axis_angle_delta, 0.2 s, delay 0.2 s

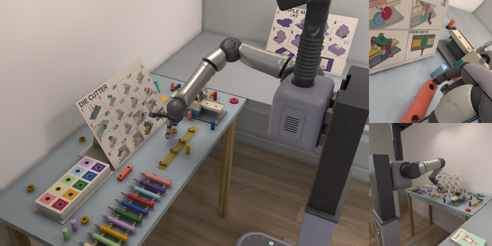R 528 -3 54, 16 6 -98, 36 -93 0, 47, tips 12 -2 105, 13 77 106, 5 38 53, -8 35 48. Base. Camera -120 1081 1007, 38 -71 -59, -88 -47 0

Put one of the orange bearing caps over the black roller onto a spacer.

position: -0.1 -8.5 5.5; rotation: 0.00 0.00 1.00 31.6; gripper: 3.2; thumb: 0.1 1.8 0.2; index: 0.1 -1.9 0.0; middle: 0.0 0.0 0.0; ring: 0.0 0.1 -0.1
base: 0.0 0.0 0.0
